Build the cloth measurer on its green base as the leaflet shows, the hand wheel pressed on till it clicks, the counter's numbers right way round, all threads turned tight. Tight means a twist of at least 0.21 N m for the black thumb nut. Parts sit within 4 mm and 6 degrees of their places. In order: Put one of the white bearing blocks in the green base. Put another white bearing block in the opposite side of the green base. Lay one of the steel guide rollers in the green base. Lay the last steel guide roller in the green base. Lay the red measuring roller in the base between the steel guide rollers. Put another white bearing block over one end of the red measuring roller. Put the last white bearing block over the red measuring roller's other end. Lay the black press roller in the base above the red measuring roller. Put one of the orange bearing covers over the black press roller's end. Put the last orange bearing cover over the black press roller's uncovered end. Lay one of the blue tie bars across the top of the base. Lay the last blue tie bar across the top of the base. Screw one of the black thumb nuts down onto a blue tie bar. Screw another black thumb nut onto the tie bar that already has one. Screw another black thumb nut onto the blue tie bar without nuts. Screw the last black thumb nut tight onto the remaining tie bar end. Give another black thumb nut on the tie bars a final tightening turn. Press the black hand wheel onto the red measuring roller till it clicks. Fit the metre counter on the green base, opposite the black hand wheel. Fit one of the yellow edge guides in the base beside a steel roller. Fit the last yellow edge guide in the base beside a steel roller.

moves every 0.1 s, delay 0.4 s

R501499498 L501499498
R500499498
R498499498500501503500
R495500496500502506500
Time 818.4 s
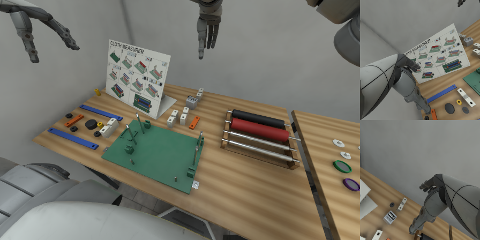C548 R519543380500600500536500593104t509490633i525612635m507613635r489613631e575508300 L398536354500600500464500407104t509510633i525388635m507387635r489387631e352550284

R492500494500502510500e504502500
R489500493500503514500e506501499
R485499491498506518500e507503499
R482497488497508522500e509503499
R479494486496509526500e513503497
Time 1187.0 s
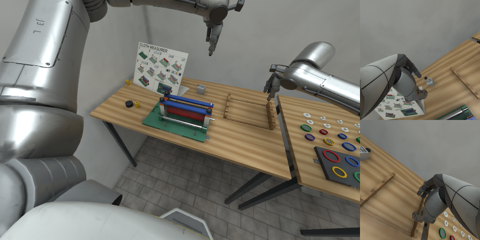C547 R603590373500600500536500593050t513518634i525584635m506584635r489584631e632553269 L533550402500600500465500406024t514477634i516421636m507453580r489457571e441498339

B527551499
B529555499
B529556499
B529556500
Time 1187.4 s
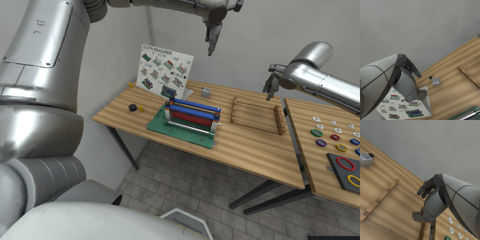C548 R603591373500600500535500594050t513518634i525584635m506584635r489584631e632553269 L532551402500600500465500406024t514477634i516421636m507453580r489457571e441498339

B528555500
B526550500
B523544500
B519536500
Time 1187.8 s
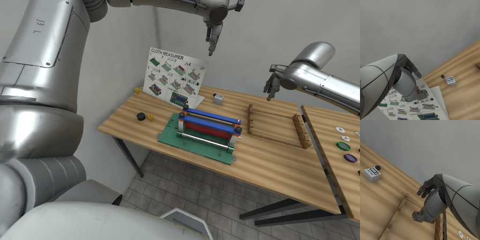C548 R604590373500600500536500593050t513518634i525584635m506584635r489584631e632553268 L533551402500600500465500406024t514477634i516421636m507453580r489457571e442498338

B514526500
B508516500
hold
hold
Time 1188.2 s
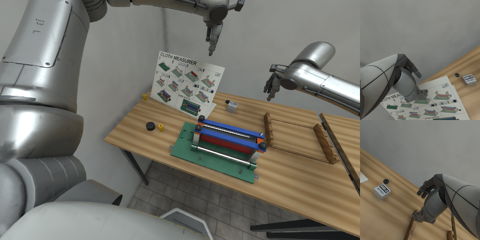C548 R604590372500600500536500593050t513518634i525584635m506584635r489584631e633552267 L533551401500600500465500406024t514477634i516421636m507453580r489457571e442498337

hold
hold
hold
hold
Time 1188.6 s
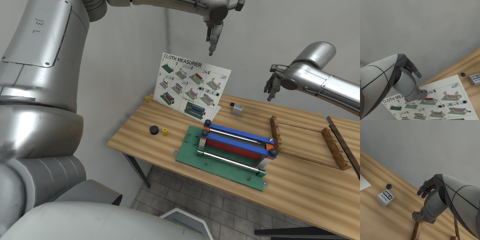C548 R604590372500600500536500593050t513518634i525584635m506584635r489584631e633552267 L533550401500600500465500406024t514477634i516421636m507453580r489457571e442498338

hold
hold
hold
hold
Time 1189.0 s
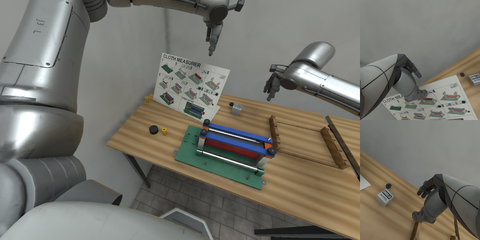C548 R604590373500600500536500593050t513518634i525584635m506584635r489584631e632553268 L533551402500600500465500406024t514477634i516421636m507453580r489457571e442498338

hold
Rt499496501i499505501m500494497r500498499
Rt498488502i497515502m499480486r499482492
Rt496479500i494523500m499467466r499467475
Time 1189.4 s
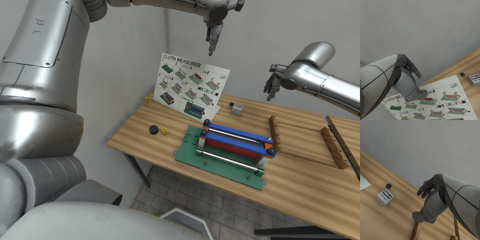C548 R604590373500600500536500593050t513518634i525584635m506584635r489584631e632552268 L533550402500600500465500406024t514477634i516421636m507453580r489457571e442498338

Rt496478498i493521497m500473457r500466455
Rt498484498i495513497m501486467r501479455
Rm501496481
Rm501499491
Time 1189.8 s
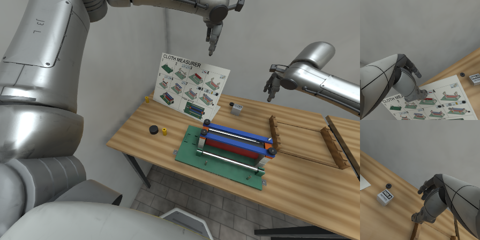C548 R604590373500600500536500593059t511505635i521600637m505561618r488564621e632553268 L533550402500600500465500406024t514477634i516421636m507453580r489457571e442498338

Rr500500494
R498500501500499500500t501504501i500498501r500501495
R494505507500494500500t501507501i500494501
R489510514500489500500t502510500i500491501
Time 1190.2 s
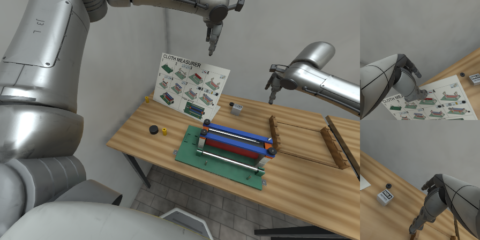C548 R604590373500600500536500593074t509490633i517613634m506547582r489543576e632553268 L533550402500600500465500406024t514477634i516421636m507453580r489457571e442498338

R485515520500485500500t502510500i500491500
R482517523501483500500t502510500i500491500
R482517524501483500500t502510500i500490500
R483517524501482500500t502510500i500490500
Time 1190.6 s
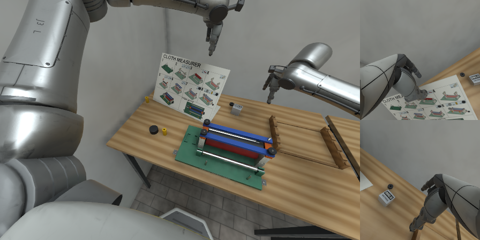C548 R602593376500600500527501596063t510497634i517606635m507547581r489544571e631554270 L533550402500600500465500406024t514477634i516421636m507453580r489457571e442498339

R482517524501482500500t502511500i500489500
R482518524501482500500t502511500i500490500
R482518524501482500500t502509500i500489500
R483517524501483500500t500502500i500495500m500500499
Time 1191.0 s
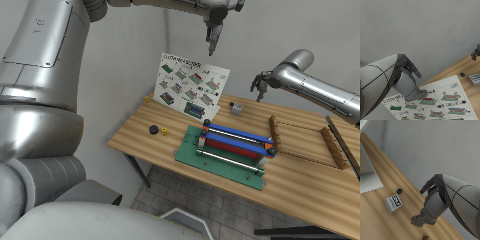C548 R594601387500600499501501600044t512510634i517593635m507547581r489544571e624558278 L533550402500600500465500406024t514477634i516421636m507453580r489457571e442498338

R483516523501483500500t500515497i501483497m500500497r500500498
R484516520501484500500t500498500i500499500m500500499r500499500
R489518513501490500500t499499501i499501501m500500501r500500501
R495517506501495500500i499506501
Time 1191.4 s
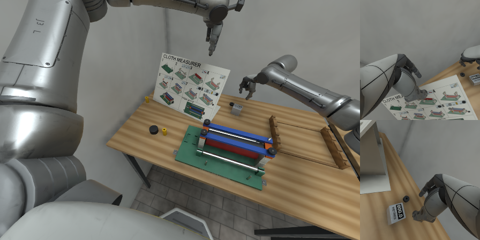C548 R587609398500600499474501597027t514521634i517581635m507547580r489544571e613561288 L533550402500600500465500406024t514477634i516421636m507453580r489457571e442498338

R499509500
Rt500501500
hold
R499499498
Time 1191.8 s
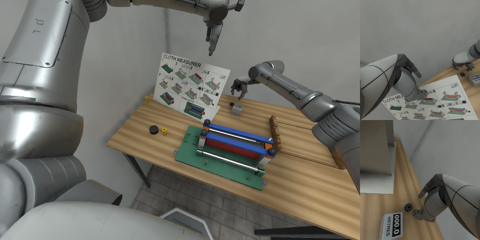C548 R582617405500600500458500591024t514522634i516578636m507547580r489543571e602563295 L533551401500600500465500406024t514477634i516421636m507453580r489457571e442498338

hold
hold
R499505497
R498515496
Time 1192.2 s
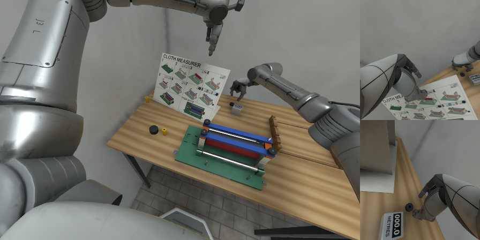C548 R582618405500600500458500591024t514523634i516579635m507547580r489544572e602564295 L533550402500600500465500406024t514477634i516421636m507453580r489457571e442498338

R497522497
R498522498e490509504
R499520497500500499500
R499516497
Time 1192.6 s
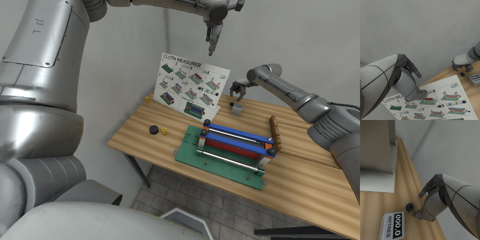C548 R582621405500600500458500591024t514523634i516579635m507547580r489544572e602566295 L533550402500600500465500406024t514477634i516421636m507453580r489457571e442498338

R499510498
hold
R500500498
Rt500501500
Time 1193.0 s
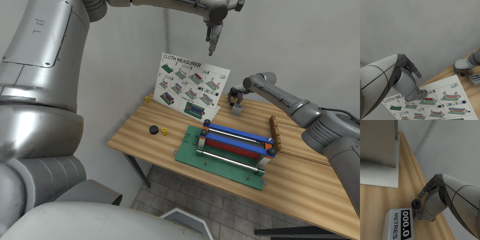C548 R581631404500600500458500591024t514523634i516579635m507547580r489544572e600570295 L533551401500600500465500406024t514477634i516421636m507453580r489457571e442498338

Rt501504500i500497500
Rt501506500i500496500
hold
Rt501506500i500496500
Rt501506500i500496500
Rt501506500i500496500
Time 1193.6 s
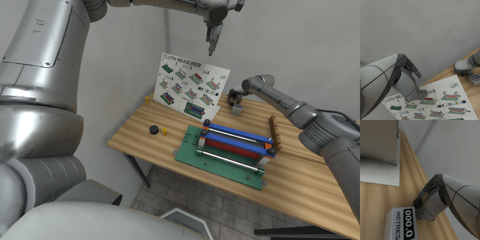C548 R581632405500600500458500591022t514524634i516578635m507547580r489544572e599570295 L533550402500600500465500406024t514477634i516421636m507453580r489457571e442498338

Rt501506499i500496500
Rt501507499i500496500
Ri500495500
Rt500505499i500496499m500500499r500500499
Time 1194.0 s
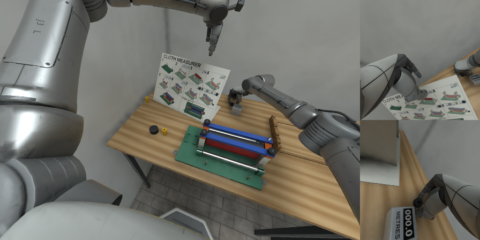C548 R582631405500600500458500591016t515528635i517573635m507547580r489544572e599570295 L533550402500600500465500406024t514477634i516421636m507453580r489457571e442498338

Rt501512497i501490497m500500497r500500497
Rt502518494i503484494m500500496
Rt502518494r500500497
Rt501518494i502484495m500500497r500500497
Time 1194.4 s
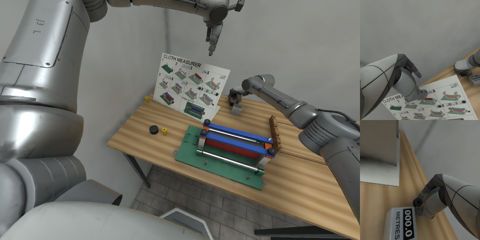C548 R582631405500600500458500591012t515531635i516571636m507547580r489544572e599570295 L533551402500600500465500406024t514477634i516421636m507453580r489457571e442498338

Rt501518495m500500497r500500497
Rt502518495i502485496m500500497r500500497
Rt501518495m500500497r500501497
R499490498t501518495m500500497r500501497
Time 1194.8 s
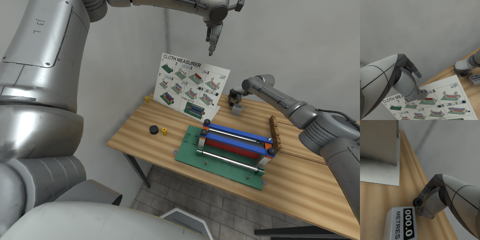C548 R582632405500600500458500591010t516532634i517569635m507547576r489544568e599570295 L533550402500600500465500406024t514477634i516421636m507453580r489457571e442498338

R499474498t501518495m500500497r500501497
R500460492500498500500t501514496i502486496m500500497r500501497
R499456480500495500500t500509498i501491498m500501497
R501462466500491500500t500508498i501492498r500501499
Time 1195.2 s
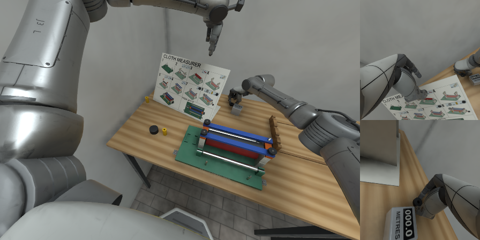C548 R582631405500600500458500591010t516533634i517569635m507547572r489544564e600570295 L533550402500600500465500406024t514477634i516421636m507453580r489457571e442498338

R502474454500486501500t500510497i501490497r500501499e538489473
R502483448499484501500t500512497i501488497e536493470
R502485446499483501500t501514496i502486496e532497470
R501485446499483501500t501516496i503485496e529496469
